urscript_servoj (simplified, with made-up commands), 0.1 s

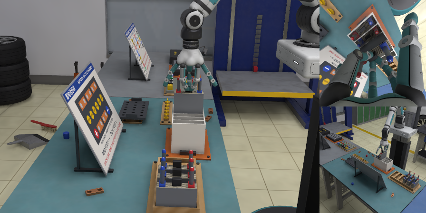R joints -11 30 110 0 40 -75, 553 95 232, 0 0 -100, 9 100 0, 8, tips 0 -12 146, 100 -33 140, 7 10 146, -7 10 146, -90 -29 145. Torso joints 815. Base. Camera 729 1550 684, -4 -94 -34, -100 4 1
servoj([-0.1856, 0.5189, 1.9251, 0.0070, 0.6943, -1.3037])
rq_move(242)
set_thumb([0.000, -0.012, 0.146])
set_index([0.100, -0.033, 0.140])
set_middle([0.007, 0.010, 0.146])
set_ring([-0.007, 0.010, 0.146])
set_little([-0.090, -0.029, 0.145])
set_torso([0.815])
set_base([0.000, 0.000, 0.0000])

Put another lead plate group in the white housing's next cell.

servoj([-0.1858, 0.5138, 1.9258, 0.0060, 0.6984, -1.3025])
set_thumb([0.000, 0.014, 0.127])
set_index([0.100, -0.032, 0.140])
set_middle([-0.002, -0.012, 0.131])
set_ring([0.001, -0.011, 0.132])
